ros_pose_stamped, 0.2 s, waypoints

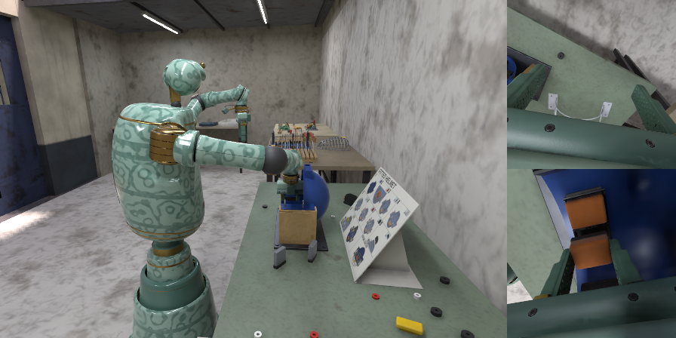R 511 -11 853, 0 0 -100, 97 -25 0, 45. L 354 338 1115, 0 0 -100, 0 100 0, 110. Base. Camera 195 -1097 1327, 14 96 -26, 99 -15 -2
right_pose: {position: {x: 0.5107, y: -0.0105, z: 0.8535}, orientation: {x: 0.790, y: 0.613, z: -0.001, w: 0.000}}
right_gripper: {position: 0.0448}
left_pose: {position: {x: 0.3540, y: 0.3384, z: 1.1151}, orientation: {x: 0.000, y: -1.000, z: 0.000, w: 0.000}}
left_gripper: {position: 0.1100}
base: {forward: 0.0000, left: 0.0000, turn_left: 0.000}

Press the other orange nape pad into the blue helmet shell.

right_pose: {position: {x: 0.5134, y: -0.0125, z: 0.8418}, orientation: {x: 0.793, y: 0.610, z: 0.003, w: 0.001}}
right_gripper: {position: 0.0348}
left_pose: {position: {x: 0.3540, y: 0.3381, z: 1.1155}, orientation: {x: 0.001, y: -1.000, z: 0.000, w: 0.000}}
base: {forward: -0.0006, left: -0.0003, turn_left: 0.000}
